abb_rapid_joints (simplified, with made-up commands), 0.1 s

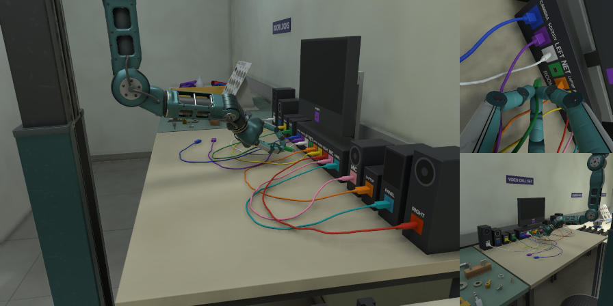R joints -2 -8 89 41 -50 25, 508 65 899, 87 -3 -49, 23 -85 46, 2, tips 0 -11 153, 7 4 153, -7 4 152. Torso joints 825. Base. Camera 84 -891 1210, 25 92 -30, 96 -27 -3
MoveAbsJ [-2.5,-7.6,88.8,41.1,-50.4,25.5], v10, fine, tool0;
g_MoveTo 2.0;
Set_thumb [0.0,-11.4,153.5];
Set_index [7.3,4.2,152.5];
Set_middle [-7.0,4.1,152.5];
Set_torso [825.4];
Set_base [0.0,0.0,0.0];

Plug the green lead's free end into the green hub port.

MoveAbsJ [-3.5,-7.7,87.9,40.2,-47.5,24.4], v40, fine, tool0;
g_MoveTo 0.3;
Set_thumb [0.0,-9.9,152.5];
Set_index [0.4,0.2,148.5];
Set_middle [-2.7,1.8,150.0];
